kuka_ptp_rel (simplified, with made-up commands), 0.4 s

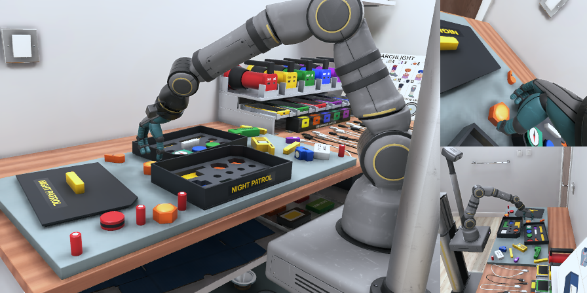R joints -33 20 -7 101 -29 29 49, 526 198 71, 0 0 -100, 100 1 0, 48, tips 13 9 105, 17 70 105, 3 69 105. Torso joints 480. Base. Camera -234 694 360, 70 -66 -29, -68 -73 4

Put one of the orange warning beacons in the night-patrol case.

PTP_REL {A1 -0.99, A2 1.98, A3 -1.20, A4 0.99, A5 -1.71, A6 -2.71, A7 2.52}
GRIP(41.8)
SET_thumb({thumb_x 0.0, thumb_y 4.5, thumb_z 0.0})
SET_index({index_x 0.0, index_y -4.2, index_z 0.0})
SET_middle({middle_x 0.0, middle_y -4.2, middle_z 0.0})
